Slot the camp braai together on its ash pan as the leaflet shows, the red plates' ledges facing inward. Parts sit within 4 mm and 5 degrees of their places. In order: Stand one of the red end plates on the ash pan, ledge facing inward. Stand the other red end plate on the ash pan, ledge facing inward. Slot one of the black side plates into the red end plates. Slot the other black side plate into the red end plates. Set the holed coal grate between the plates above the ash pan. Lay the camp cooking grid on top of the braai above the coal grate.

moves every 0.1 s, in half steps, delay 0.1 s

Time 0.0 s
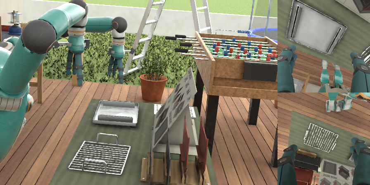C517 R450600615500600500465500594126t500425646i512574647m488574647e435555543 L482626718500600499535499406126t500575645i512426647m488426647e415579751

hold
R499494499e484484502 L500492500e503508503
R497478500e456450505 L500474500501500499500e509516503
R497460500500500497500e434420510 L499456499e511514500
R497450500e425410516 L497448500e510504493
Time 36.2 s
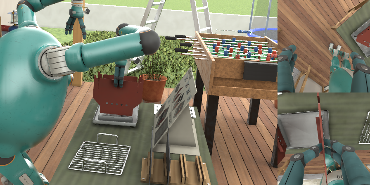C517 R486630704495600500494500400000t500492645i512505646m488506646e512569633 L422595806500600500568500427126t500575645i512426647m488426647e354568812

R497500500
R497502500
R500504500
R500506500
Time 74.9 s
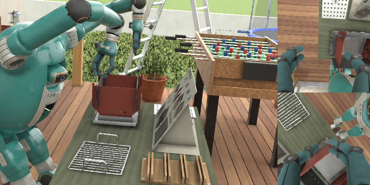C517 R466616694481596479420497559024t500479645i512520646m488520646e447546642 L503606782500600500497500400097t500559646i512445647m488445647e453569835

R475464425506466494500 L566562481t500493500i500512500m500512500
R474468424507466496500 L564562481t500493500i500512500m500512500
R474472421506466497500 L564562481t500492500i500512500m500512500
R474478418504466499500e444502417 L565564480t500491500i500512500m500512500
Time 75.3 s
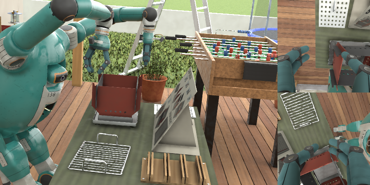C517 R460609677490597480407498536024t500479645i512520646m488520646e437543624 L517620777499600500497500400076t500552646i512458647m488458647e463572830

R475480417507466499500e437508416 L566564481t500491500i500512500m500512500
R475480417507466499500e433516417 L566562481t500491500i500512500m500512500
R474482413507466499500e429524421 L565564480t500491500i500512500m500512500e545522460
R474484413506466500500e423528424 L565564480t500488500i500505500m500505500
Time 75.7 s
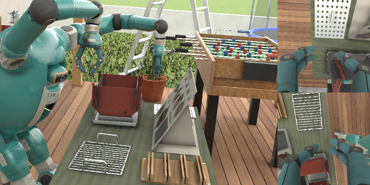C517 R455605659497598483401499511024t500479645i512520646m488520646e424545606 L532634773499600500497500400052t500541646i512472647m488472647e473578822

R474486415506466500500e420530433 L566560481499500499500t500488500i500505500m500505500
R475486414506466500500 L566564481t500488500i500503500m500503500
R474486413506466500500 L564562481t500497500i500502500m500502500
R474486413507466501500 L558558481t500493498i500508498m500508498
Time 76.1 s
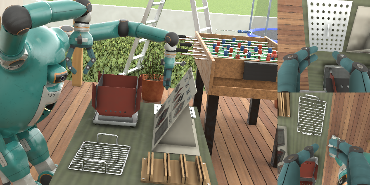C517 R449601641501599488401499486024t500479645i512520646m488520646e406552590 L546648769499600499497499400033t500528646i512478647m488478647e483584812

R475486414507464501500 L549550484t500496500i500501500m500501500
R477486415506464503500 L535534490t500493498i500504499m500504499
R474486415506466503500 L523520494t500486496i500509497m500509497
R474488415506466503500 L510508499t500499500i500499500m500499500
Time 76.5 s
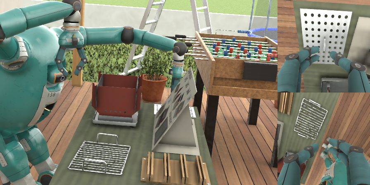C517 R444599622502600494408500460024t500479645i512520646m488520646e388560582 L555657766499600499497499400023t500522645i512482646m488482646e489591801

R475488417506464503500 Lt500501501i500496501m500496501
R480488424504468504500 L500500500t500505503
R483492435504474504500
R488494455503480503500
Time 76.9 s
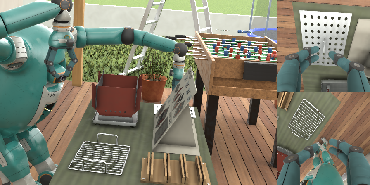C517 R438596605501600500420501440024t500479645i512520646m488520646e375566580 L556658766500600499497499400023t500521645i512480646m488480646e490592800

R493496473501488501500
R496498487500494500500
hold
hold
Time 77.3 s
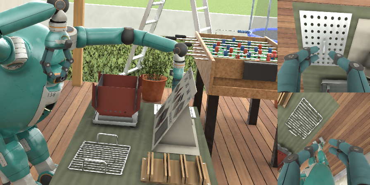C517 R436595600501600501426501433024t500479645i512520646m488520646e371568580 L556658765500600499497499400025t500521646i512480646m488480646e490592800

hold
L501516499500502500500t500494500i500505500m500505500
L501534499
L501548499t500494500
L501552499t500494500i500505500m500505500
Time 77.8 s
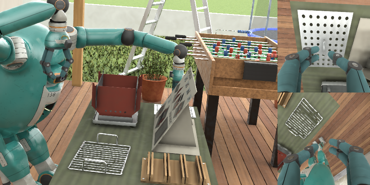C517 R437595600500600501425501433024t500479645i512520646m488520646e371568580 L556663765500600499496499400016t500517646i512483646m488483646e490595799

L501542499t500494500i500505500m500505500
L500528500t500494500
L500512500t500494500i500505500m500505500
Lt500499499i500505500m500505500
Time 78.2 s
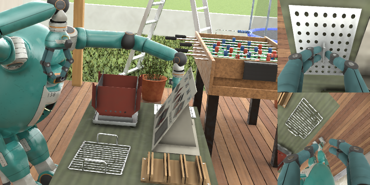C517 R437595600500600501425501433024t500479645i512520646m488520646e371568580 L557670765500600499496499400006t500511646i512488647m488488647e491598798

Lt500500499i500505500m500505500
Lt500493497i500503498m500503498
Lt500482492i500509495m500509495
Lt500473486i500515492m500515492
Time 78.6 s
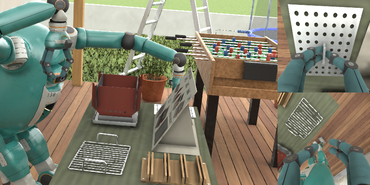C517 R437595600501600501425501433024t500479645i512520646m488520646e371568580 L557671765500600499496499400003t500511646i512491647m488491647e491599798

Lt500473484i500519491m500518491
Lm500519491
L499496501t500475485
L500492500
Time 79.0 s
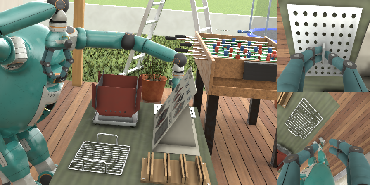C517 R437595600500600501425501433024t500479645i512520646m488520646e371568580 L557671765500600499496499400000t500508645i512491646m488491646e491599798

L500482500
L501468499e497478503
L500456497
L500448497
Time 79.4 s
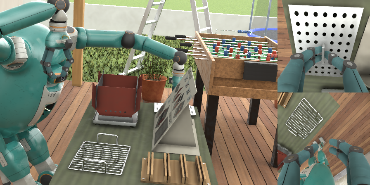C517 R437595600501600501425501433024t500479645i512520646m488520646e371568580 L557667765500600499496499400000t500507645i512490646m488490646e490597799

L499456499
L500466500
L500482500
hold
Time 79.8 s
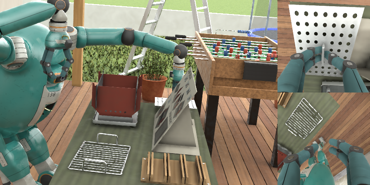C517 R437595600500600501425501433024t500479645i512520646m488520646e371568580 L556660765500600499496499400000t500507645i512490646m488490646e490593799

hold
hold
L497488503500502500500
L494480506500504500500
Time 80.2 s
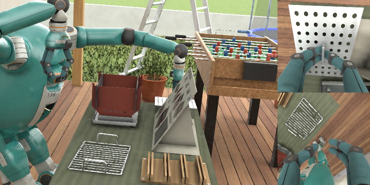C517 R437595600500600501425501433024t500479645i512520646m488520646e371568580 L557660765500600499496499400000t500507645i512490646m488490646e490593799

L493466510500510500500
L489454514500514500500
L485436521500520500500t500476486i500520490m500520490
L479426527500526500500
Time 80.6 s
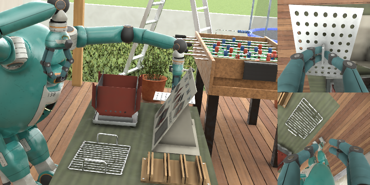C517 R437595600500600501425501433024t500479645i512520646m488520646e371568580 L555652768500600499487499401000t500507645i512490646m488490646e489590802

L475418528501528499500
L470414527503532500500e476458530
L468416521501534501500e478460526
L463422517500534500500e473466530
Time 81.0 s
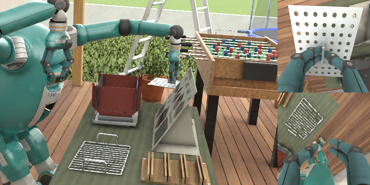C517 R437595600500600501425501433024t500479645i512520646m488520646e371568580 L548633774500600500462500407000t500507645i512490646m488491646e483580811

L456432507500534500500e475474528
L452438498500534500500e476476524
L445452485501536501500e475478523
L440460475501536501500
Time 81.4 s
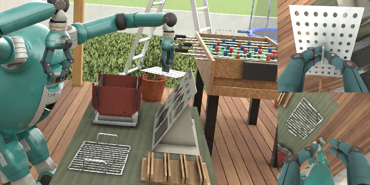C517 R437595600500600501425501433024t500479645i512520646m488520646e371567580 L540622775501600500443501418000t500507645i512490646m488491646e479576815

L436468465500536500500
L432476458500534500500
L429482452500534500500
L430482448500534500500
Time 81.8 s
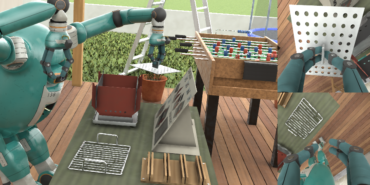C517 R437595600500600501425501433024t500479645i512520646m488520646e371568580 L525617767502600501423502436000t500507645i512490646m488491646e474573820

L432480444500534500500
L429478441501534501500
L429476441501534501500
L432474441500534500500e510484482
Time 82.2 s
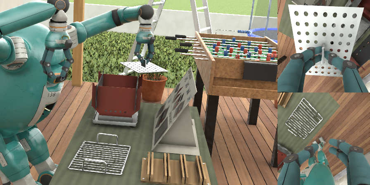C517 R437595600500600501425501433024t500479645i512520646m488520646e371568580 L508613754502600501408503461000t500507645i512490646m488491646e474571818

L433476442499532501500e513482476
L435482444499532501500e514484474
L440494447500530500500
L446510449500528500500
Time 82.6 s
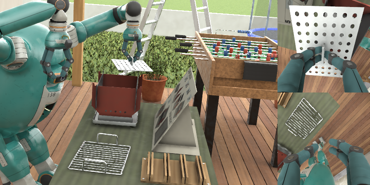C517 R437595600500600501425501433024t500479645i512520646m488520646e371568580 L494610742503600501401503485000t500507645i512490646m488491646e478568813

L452524455500526500500
R500500500 L462534465500520500500
L472538475499514501500
L482536485499510501500
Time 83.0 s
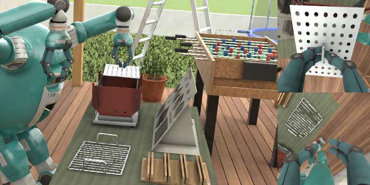C517 R437595600500600501425501433024t500479645i512520646m488520646e371568580 L485618734503600500400503500000t500507645i512490646m488491646e482570808

L490528490
L494516494500502500500
L499506499
hold
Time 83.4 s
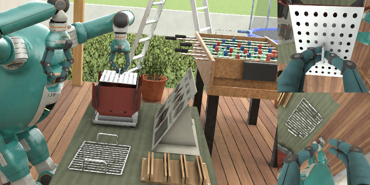C517 R437595600500600501425501433024t500479645i512520646m488520646e371568580 L484623732503600500400503503000t500508645i512490646m488491646e483572807

hold
hold
L500498500499500499500
L500500500t500477487i500521489
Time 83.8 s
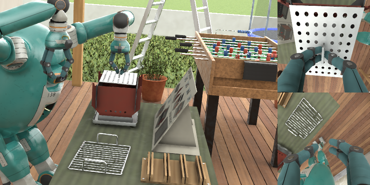C517 R437595600500600501425501433024t500479645i512520646m488520646e371568580 L484623733503600500400503503000t500507645i512490646m488491646e483572807

L499506501499500499500
L497512500500502497500
L499520499
L500528500500500500500
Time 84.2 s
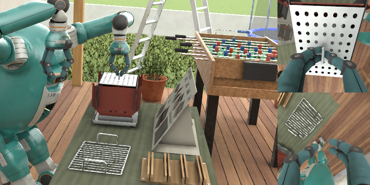C517 R437595600500600501425501433024t500479645i512520646m488520646e371568580 L484626733504600499400504504000t500508645i512491646m488491646e483573808

L500538500
L499548501
L500552500
L500552500
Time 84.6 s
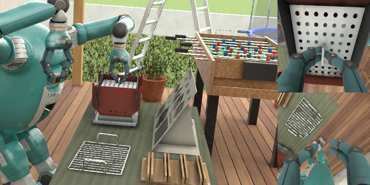C517 R437595600500600501425501433024t500479645i512520646m488520646e371568580 L484636733504600499400504503000t500508645i512491646m488491646e484577808

L497546500
L497538500e503512500
L499526499
L500516500
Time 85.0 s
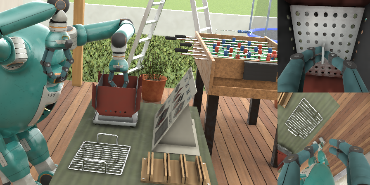C517 R437595600500600501425501433024t500479645i512520646m488520646e371568580 L484646733504600499400504503000t500508645i512491646m488491646e485582808

L500510500
L500504500
L499500499
hold
hold
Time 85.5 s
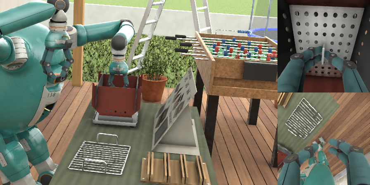C517 R437596600500600501425501433024t500479645i512520646m488520646e371568580 L484648732504600499400504503000t500508645i512491646m488491646e485583807

hold
R500498500t500497500i500503500m500503500 L500504500t500488494i500511495m500511495
L500502500t500501500i500501500m500501500
R500498500i500502500 Lt500502500i500498500m500498500
L500500500t500502500i500497500m500497500
R503504500500498500500 L499492499500502500500t500503500i500496500m500496500
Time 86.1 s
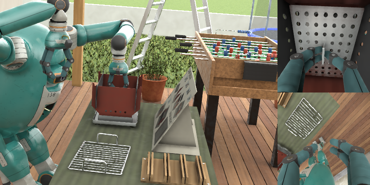C517 R437595600500600501425501433029t500476645i512523646m488522646e371568580 L484648732504600499400504503003t500510646i512490647m488490647e485583807

R506512497500496500500 L500480497500506500500t500509500i500492500m500492500
R511522494499494501500 L501460490500512500500t500514500i500489500m500489500
R516530493500490500500 L503444483500518500500t500511500i500491500m500491500
R521538493500488500500 L504436476500524500500
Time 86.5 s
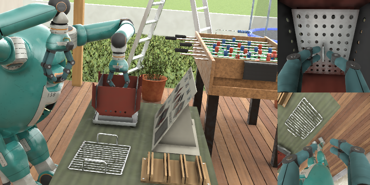C517 R438599599500600500428500431030t500476645i512523646m488523646e372568580 L484642731504600499401504510022t500520646i512481646m488481646e486580806

R524542490500486500500 L504434470501530501500
R525542489500484500500 L503444463501532501500
R524542490500484500500 L503456458500534500500
R525542491499486499500 L501466450499536501500e515484453
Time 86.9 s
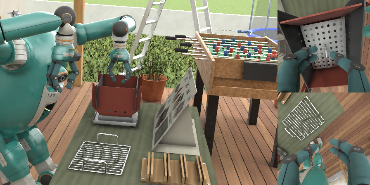C517 R443606597500600501435500424030t500476645i512523646m488523646e374568579 L484630725503600499404504528029t500524646i512477647m488477646e487577801

R525542491499486499500 L500478443500536503500
R524544490500484500500 L498488436501536501500
R525544489500484500500 L498496431500534500500
R527542490501486499500 L498500425500534500500
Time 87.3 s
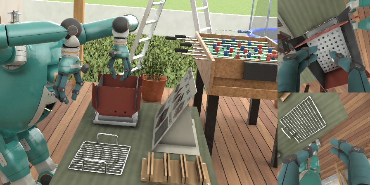C517 R448616595499600500444500417030t500476645i512523646m488523646e377569579 L484625713502600498415502553030t500524646i512477647m488477646e491575788

R525542491501486499500 L497506424500534500500
R524542490499484499500e518498501 L495512422500534500500
R524544490499484499500 L495516419500534500500
R525542491500486500500 L495520419500534500500
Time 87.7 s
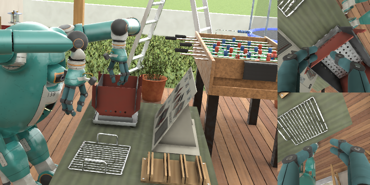C517 R455626592500600500455500411030t500476645i512523646m488523646e382569579 L483627694501600498434502575030t500524646i512477647m488477646e495578767

R525544491500486500500 L495522419500534500500
R525542491500484500500 L495528419500534500500e492512422
R524542490500484500500 L495530422500534500500e488512424
R524544490501486499500 L495534425500534500500e485518427
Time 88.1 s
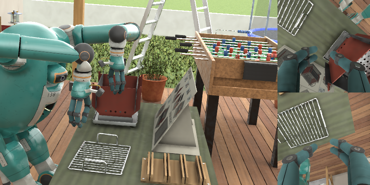C517 R460635591499600500464500407030t500476645i512523646m488523646e387570578 L482631679500600499453501588030t500524646i512477647m488477646e494580753

R525542491500486497500 L494540427500534500500
R525544491499486499500 L494546432500534500500
R525542491500486500500 L494550438500534500500
R525542491500484500500 L494556441499534499500
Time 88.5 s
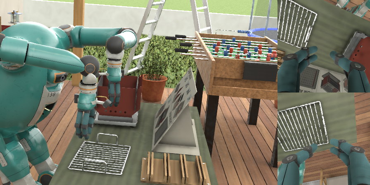C517 R465644588500600500474500403030t500476645i512523646m488523646e392572578 L481640663499600500477500597030t500524646i512477647m488477646e490585738

R524542490500484500500 L493560442499532499500
R523538491499486499500 L494556449500530500500
R518534493499490499500 L495550456500526500500
R513524496500492500500 L497536472499518499500
